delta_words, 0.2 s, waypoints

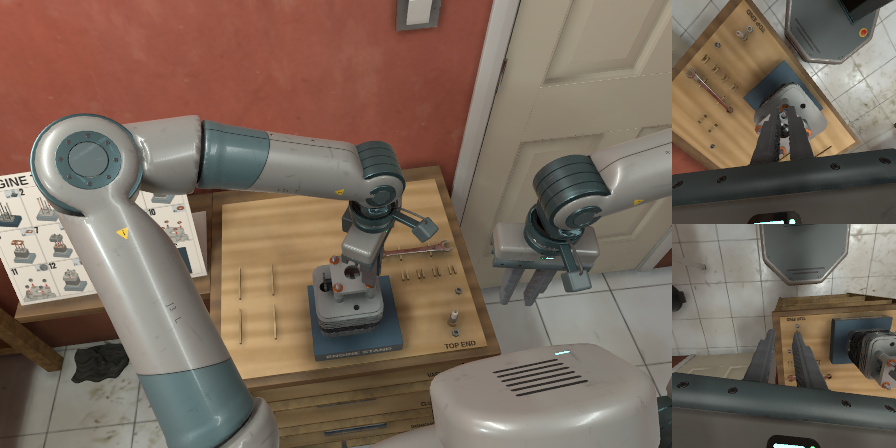R 258 733 383, 0 100 0, -100 0 9, 27. L 30 767 448, 0 100 0, -42 0 -91, 12. Base. Camera 1017, -3 81 59, 100 4 0

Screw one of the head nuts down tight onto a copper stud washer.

R right 0 tipaway 0 L left 2 down 2 near 2 ccw 1 close 12 B501500500
